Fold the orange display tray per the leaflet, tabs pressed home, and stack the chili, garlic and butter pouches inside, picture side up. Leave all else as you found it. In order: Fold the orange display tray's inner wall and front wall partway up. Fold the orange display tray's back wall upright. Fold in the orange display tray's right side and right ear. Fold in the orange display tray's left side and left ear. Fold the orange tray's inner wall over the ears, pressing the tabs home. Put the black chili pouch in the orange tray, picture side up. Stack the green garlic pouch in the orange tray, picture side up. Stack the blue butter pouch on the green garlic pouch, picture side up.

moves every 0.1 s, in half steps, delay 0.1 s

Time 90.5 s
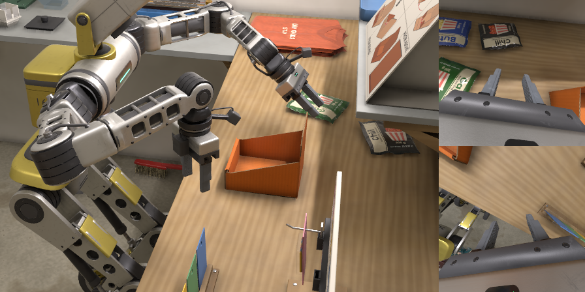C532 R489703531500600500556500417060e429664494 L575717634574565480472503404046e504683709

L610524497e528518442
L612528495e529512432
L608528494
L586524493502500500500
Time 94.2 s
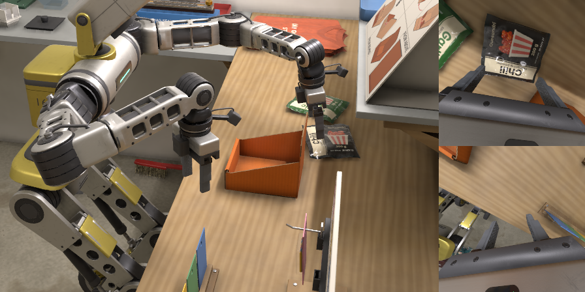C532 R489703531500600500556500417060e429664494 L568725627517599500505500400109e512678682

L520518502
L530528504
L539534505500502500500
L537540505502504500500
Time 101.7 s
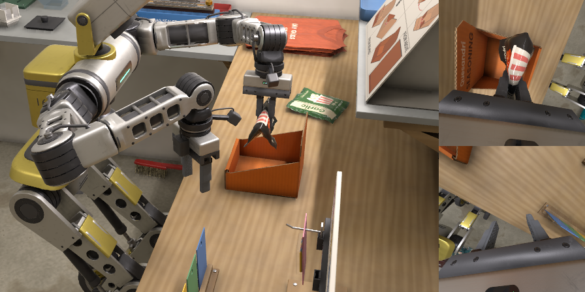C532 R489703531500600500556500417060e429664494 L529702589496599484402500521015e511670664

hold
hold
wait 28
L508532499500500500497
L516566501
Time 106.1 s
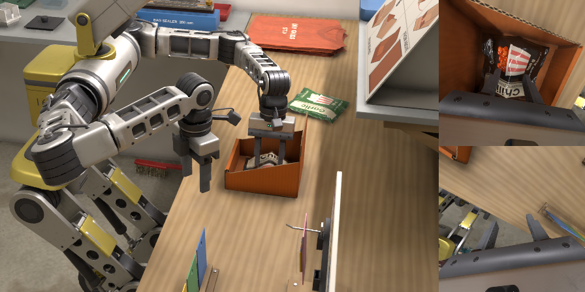C532 R489703531500600500556500417060e429664494 L533732589496599484402500521047e512685666

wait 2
L500484500500500500513
L498466500500500500521
L494444500
L492430501500500500508
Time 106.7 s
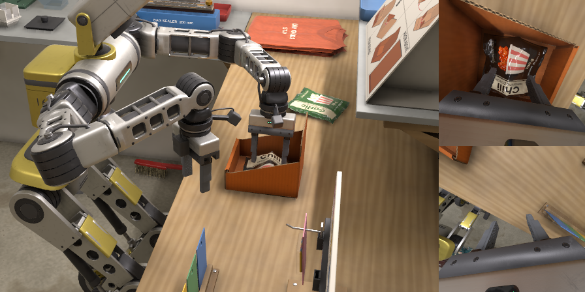C532 R489703531500600500556500417060e429664494 L533727589496599484402500521068e512682666

L490422503
L490428505500498500504
L498456520500486500500
L505484542500472500509
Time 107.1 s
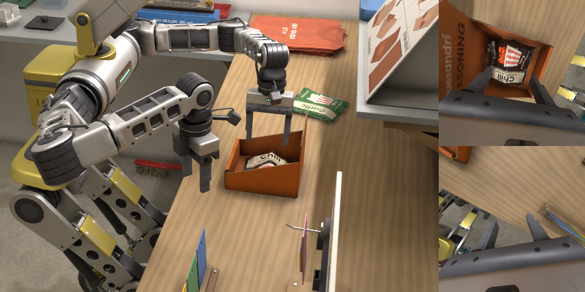C532 R489703531500600500556500417060e429664494 L531711590497599483402500519080e512675667

L513498569500454500500
L517500587500438500508
L520502597500432500500
L520502597500432502508
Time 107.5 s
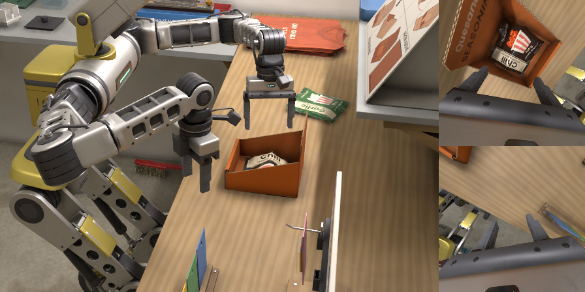C532 R489703531500600500556500417060e429664494 L534710606504599483402500481097e511675685

L523502594500432502500
L527504590502434500503
L530508582502434500500
L534512574502432500500e483496543
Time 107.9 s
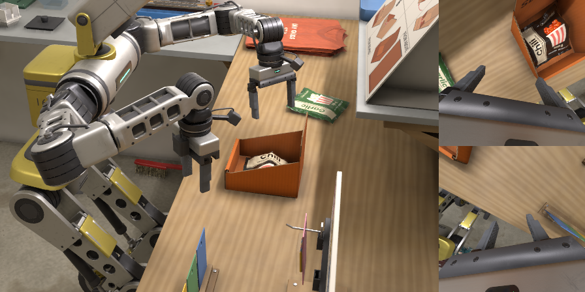C532 R489703531500600500556500417060e429664494 L539711626511598487424500435108e507676700

L535514567502432500500e485496535
L537512561500432500500
L541516557500432500500
L543518557500432500500
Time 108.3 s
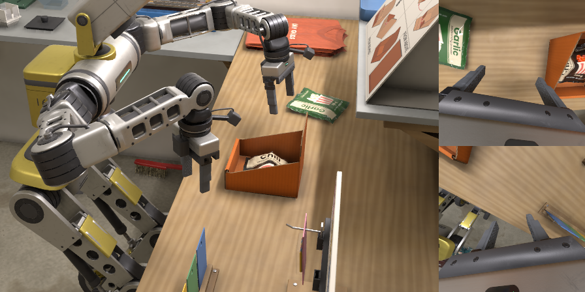C532 R489703531500600500556500417060e429664494 L547714641516599494466500406108e505676706

L545518557502434500500
L544518555502434500500
L544518555500432500500
L542520555500432500500
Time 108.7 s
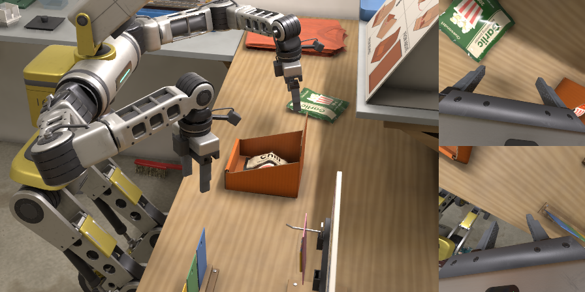C532 R489703531500600500556500417060e429664494 L557718653517599503516500401108e504677707

L542520555502434500500
L542520555502434498500
L542518555502432498500
L540516553500436500500
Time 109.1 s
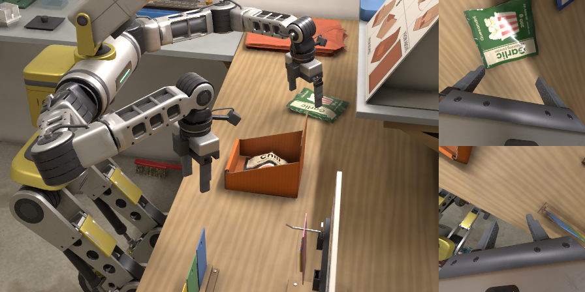C532 R489703531500600500556500417060e429664494 L566722665513598511563501422108e505679705

L531514542500448500500
L522512528500462498500
L513506515502480498500
hold
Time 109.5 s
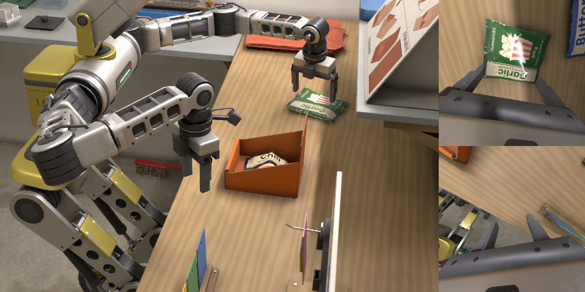C532 R489703531500600500556500417060e429664494 L573725673509599515586500449108e507679702

L500498500
hold
L500502502
L502508506
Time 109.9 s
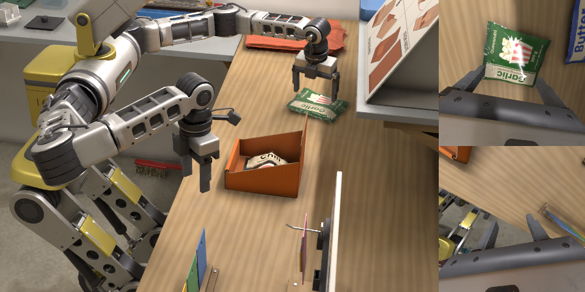C532 R489703531500600500556500417060e429664494 L573725673509598516586500450108e507679702

L505518512500502500500
L510528519500504500500
L512536525
L510540523500502500500
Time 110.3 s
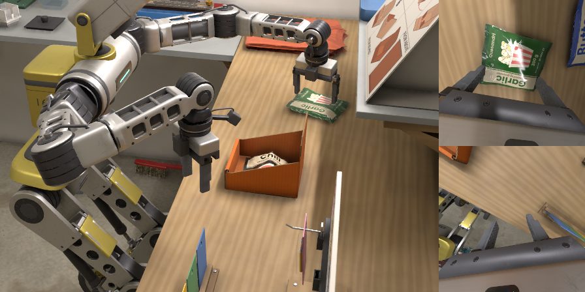C532 R489703531500600500556500417060e429664494 L574729677509598516585500448108e506682703

L507542517500502500500
L505536510500502500500
L500528504
L498518502
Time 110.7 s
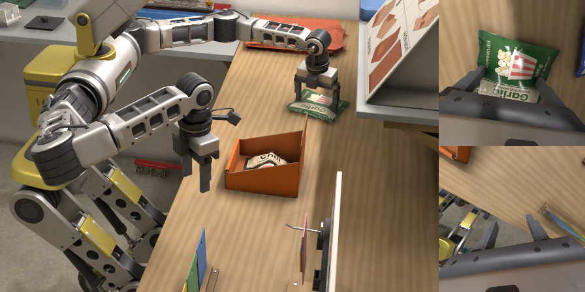C532 R489703531500600500556500417060e429664494 L576737680509598515585500447108e506685704

hold
L500510500500500502490
L500510500500500502490
L498510500500500504490
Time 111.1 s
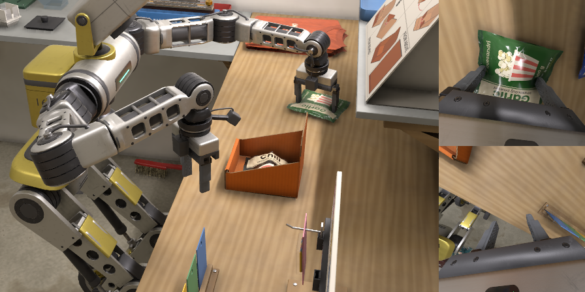C532 R489703531500600500556500417060e429664494 L576738679510598515585499447098e506685704

L498508500502500504490
L498508502502500502490
L498508502502500502490
L498508502500500502490
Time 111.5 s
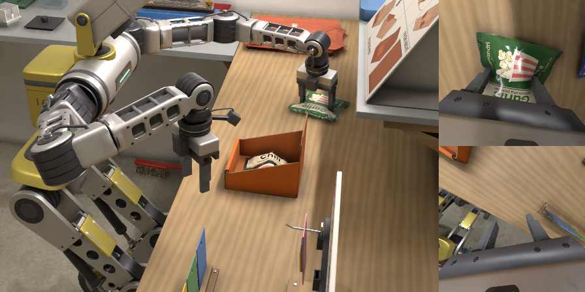C532 R489703531500600500556500417060e429664494 L576738679510598515585499447081e506685704

L498508500500500504490
L496508500502500504490
L496508500502500502490
L498506502500500502490
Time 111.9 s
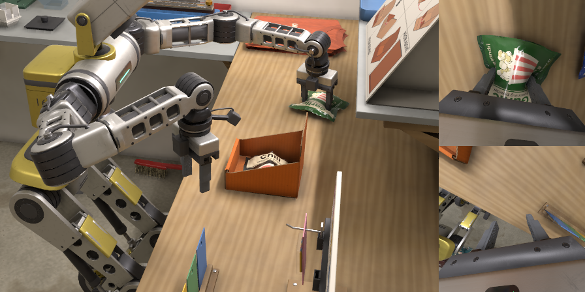C532 R489703531500600500556500417060e429664494 L576738679510598515585500447064e506685704

L498508502500498502490
L498508500502498502490
L498508500502500504490
L498506500500500504490
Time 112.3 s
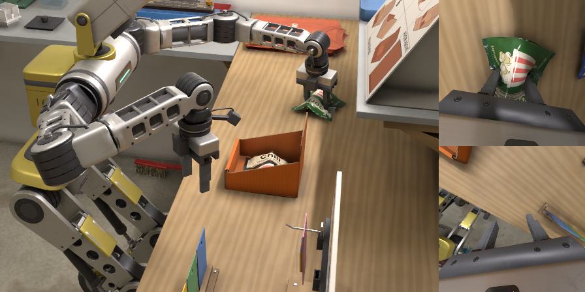C532 R489703531500600500556500417060e429664494 L576738679510598515585499447047e506685704

L498506500500500502490
L496508502502500502490
L496508502502500502490
L498508500500500502490
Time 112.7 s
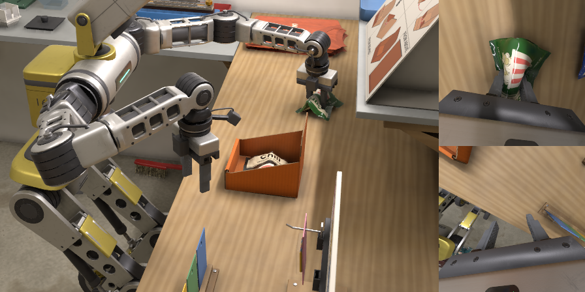C532 R489703531500600500556500417060e429664494 L576738679510598515585499447029e506685704

L498508500
L498508500500500504496
hold
hold
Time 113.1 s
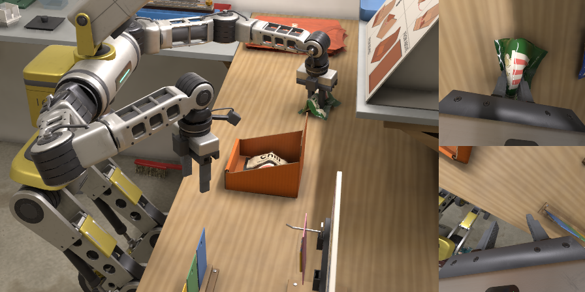C532 R489703531500600500556500417060e429664494 L576738679510598514585499447020e506685704

hold
hold
L498500500502500502497
L498492500
L496474500500500502497
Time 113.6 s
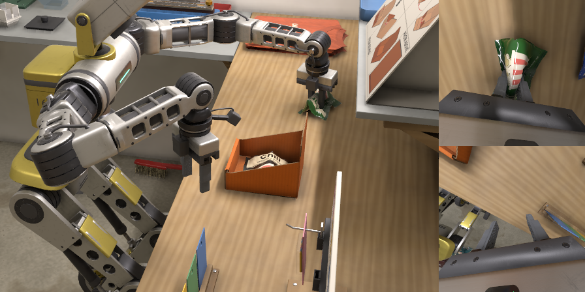C532 R489703531500600500556500417060e429664494 L576737680509598515585500447019e506685704

L492452495
L474440474500498500497
L454438451500494500500
L441440440500492500497e493470511
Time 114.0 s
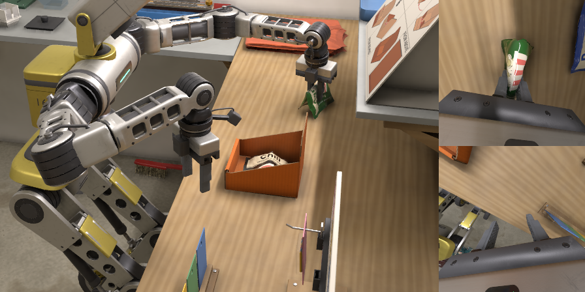C532 R489703531500600500556500417060e429664494 L572728676509598515586500448017e505680705

L435446435500490500500
L430450431500490502497
L428450429500490502500e501462490
L428452429500490500497e499442486
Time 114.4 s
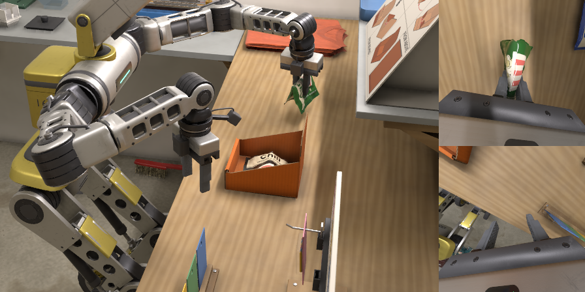C532 R489703531500600500556500417060e430664494 L557716662508598516589500454016e505674705

L428452427500490500500e498436478
L434458423500490502500e501438464
L441462418500490502500e504448454
L453472411498490502500e509460439
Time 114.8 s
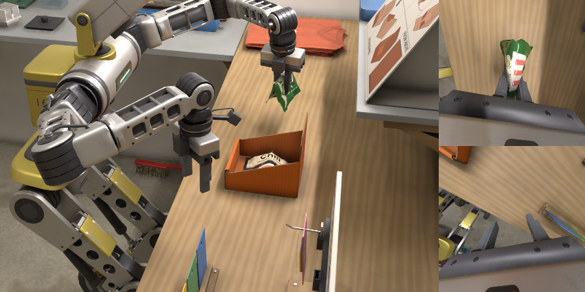C532 R489703531500600500556500417060e429664494 L543707646507598517592500461016e505661698

L462480405498490500500e506456427
L472488398500490500500e507466413
L478492393500490500500e510486403
L481496391500490500500e506494399
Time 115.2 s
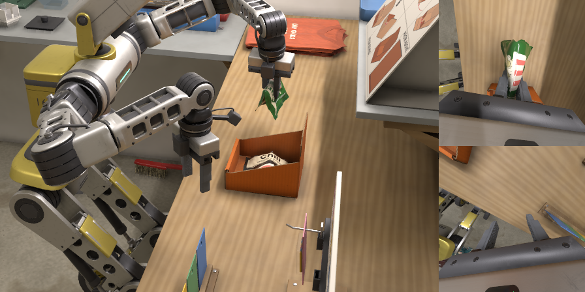C532 R489703531500600500556500417060e429664494 L535703625505598517595501468016e507654680

L483496391500490500500
L481496391498490500500
L484498395498490500500
L485498415500492500500
